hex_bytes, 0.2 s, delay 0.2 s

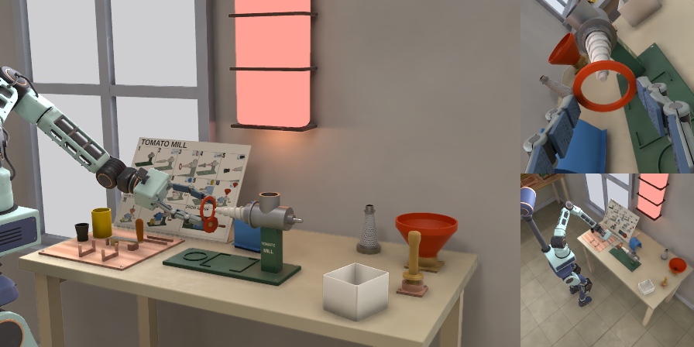R -161 431 1664, 91 30 -30, -41 50 -76, 69. Base. Camera 573, 0 20 98, 100 1 0

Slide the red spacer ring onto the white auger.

8927F19848008008008DA800800800
